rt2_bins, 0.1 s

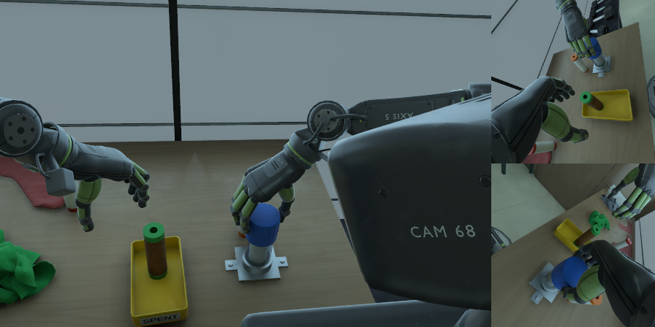R 434 38 133, 1 -1 -100, -22 97 -2, 53, tips 14 14 125, 20 83 125, 4 83 125, -12 77 122, -27 88 110. L 403 293 206, 0 0 -100, -57 82 0, 74, tips 15 -2 125, 21 -91 125, 4 -91 125, -12 -91 121, -28 -93 108. Base. Camera -54 179 671, 77 -15 -63, -13 -99 8

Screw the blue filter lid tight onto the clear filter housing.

0 128 128 128 128 127 100 152 128 128 128 128 128 128 128 128 128 128 128 128 128 128 128 128 128 128 128 128 128 58 128 128 128 128 128 128 128 128 128 128 128 128 128 128 128 128 128 128
